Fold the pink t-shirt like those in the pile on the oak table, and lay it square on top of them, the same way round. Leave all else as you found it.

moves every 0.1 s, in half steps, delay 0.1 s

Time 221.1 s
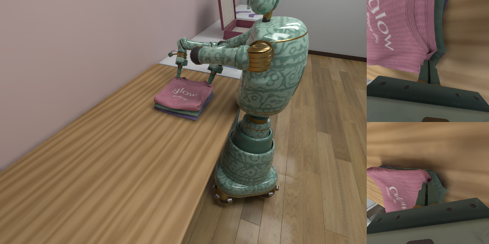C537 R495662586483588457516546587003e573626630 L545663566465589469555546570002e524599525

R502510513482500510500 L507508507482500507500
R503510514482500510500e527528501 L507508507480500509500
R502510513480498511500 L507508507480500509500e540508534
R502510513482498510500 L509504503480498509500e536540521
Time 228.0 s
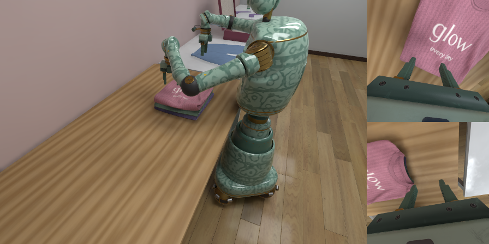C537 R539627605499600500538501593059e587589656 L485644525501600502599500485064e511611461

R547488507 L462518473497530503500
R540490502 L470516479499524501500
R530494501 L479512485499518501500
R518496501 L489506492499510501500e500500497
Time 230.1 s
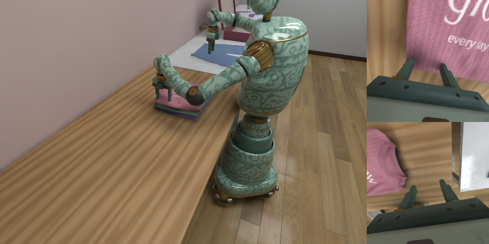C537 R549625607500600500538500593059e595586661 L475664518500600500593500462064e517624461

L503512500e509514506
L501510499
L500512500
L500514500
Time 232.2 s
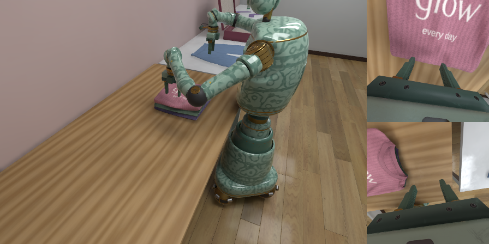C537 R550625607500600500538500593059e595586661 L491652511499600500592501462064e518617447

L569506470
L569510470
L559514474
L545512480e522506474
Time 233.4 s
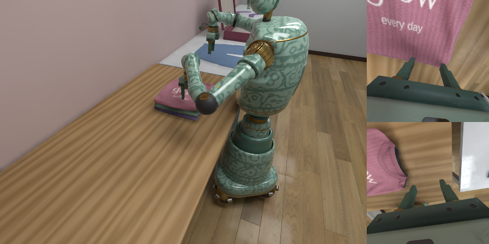C537 R549625607500600500538500593059e595586661 L511655502500600500592500462064e526616433

L500526497
L500532497
L500532497
L500526497
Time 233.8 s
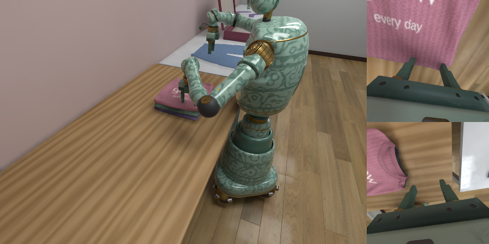C537 R549625607500600500538500593059e595586661 L511661501500600500592500462064e528619433

L500518497
hold
hold
hold
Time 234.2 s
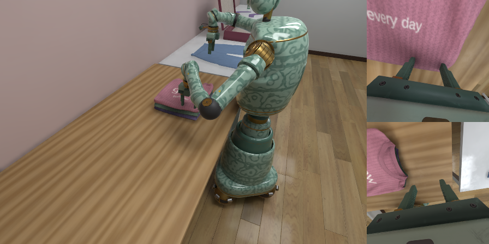C537 R549625607500600500538500593059e595586661 L511665501500600500592500462064e530622432

L500502500
L500506500
L500510500
L501510499
L501510499
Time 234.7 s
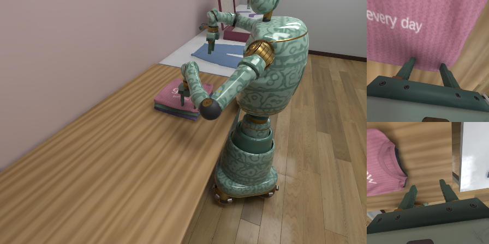C537 R549625607500600500538500593059e595586661 L511666501500600500592500462064e530623433

L500510500
L500512500
L500514500
L500498500
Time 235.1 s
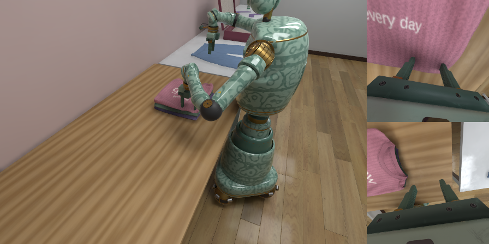C537 R550625607500600500538500593059e595586661 L511668501500600500592500462064e531624433

hold
L500502500
hold
hold
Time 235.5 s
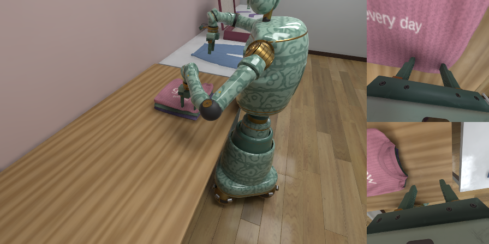C537 R549625607500600500538500593059e595586661 L511668501501600500592499462064e531623433

hold
L501478499
L500454497501500501503
L499436493
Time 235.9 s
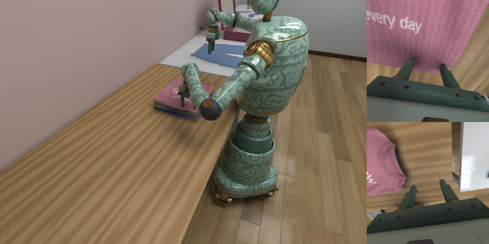C537 R549625607500600500538500593059e595586661 L511666501501600500592500462064e530622432

L494426486500500500503
L486426466
L480432446500500500503
L477442438
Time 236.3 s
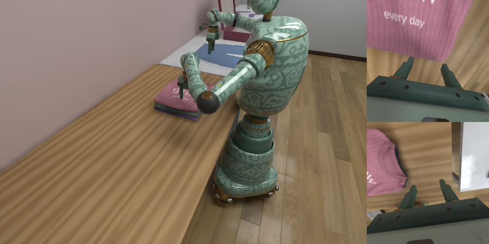C537 R549625607500600500538500593059e595586661 L509651497500600500592500462070e527611429

L475450437500500500503e525460457
L474456435e528464463
L473462431499500499503
L471466424
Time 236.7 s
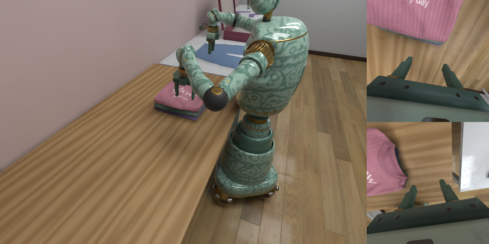C537 R549625607500600500538500593059e595586661 L504640484500600501592501462076e532602419

L470470422
L474480432
L478488445
L488494469
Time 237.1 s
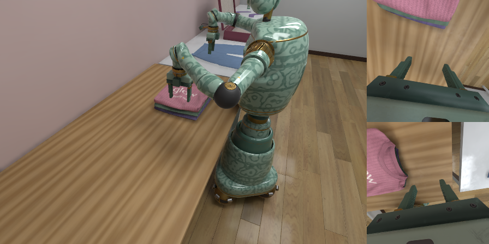C537 R549625607500600500538500593059e595586661 L498633468500600501592500462079e540593411

L496496490
hold
hold
hold
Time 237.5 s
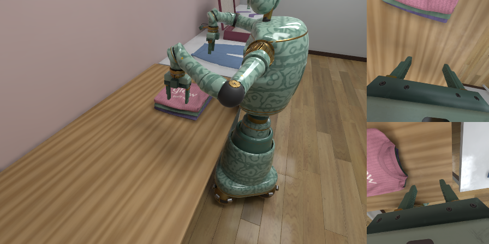C537 R549625607500600500538500593059e595586661 L496632464500600500592500462079e542591410

hold
hold
hold
hold
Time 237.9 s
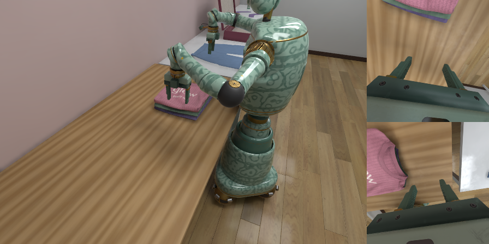C537 R549625607500600500538500593059e595586661 L496632464500600500592500462079e542591410

hold
hold
hold
hold
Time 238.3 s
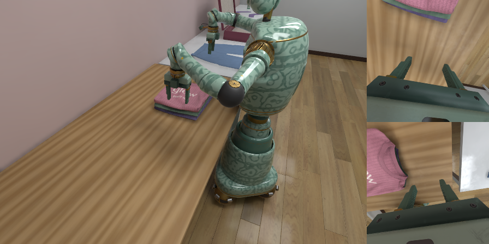C537 R549625607500600500538500593059e595586661 L496632464500600500592500462079e542591410

done
